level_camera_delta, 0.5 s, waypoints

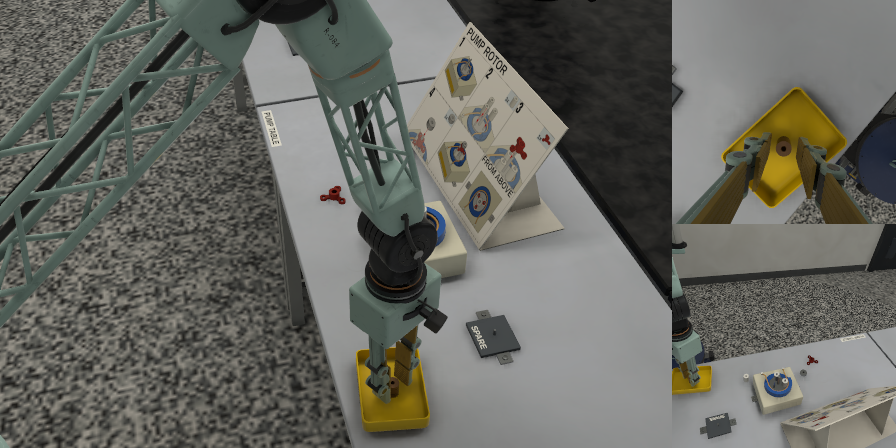R 61 1099 807, 0 100 0, -73 0 -69, 39. Camera 1140, -2 68 73, 100 3 0

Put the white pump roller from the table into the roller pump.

R500481501500500500504
